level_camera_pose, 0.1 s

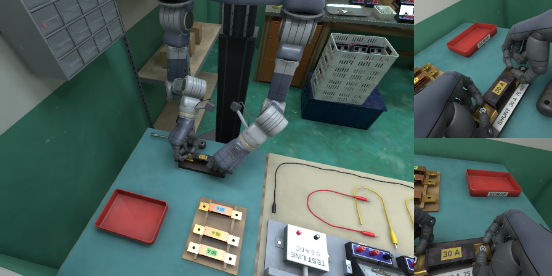R -64 596 416, 26 92 -28, -73 0 -69, 5, tips 18 33 106, 18 62 108, 7 43 70, -10 39 61, -22 40 55. L 31 594 392, -25 93 27, 74 0 68, 5, tips 18 -33 106, 19 -62 108, 7 -43 71, -9 -40 60, -22 -39 57. Base. Camera 633, 0 77 64, 100 0 0
R484649354526592472427500431005t500500500i500500500m500500500r500500500l500500500 L508649348475593527574500568005t500500500i500500500m500500500r500500500l500500500 B500500500

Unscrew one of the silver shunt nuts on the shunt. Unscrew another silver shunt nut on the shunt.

R484649354526593473427500431003t500502500i500498500m500500502r500501503l501499503 L508649348475593527574500568004t500498500i500502500m500500502r500500503l500500502
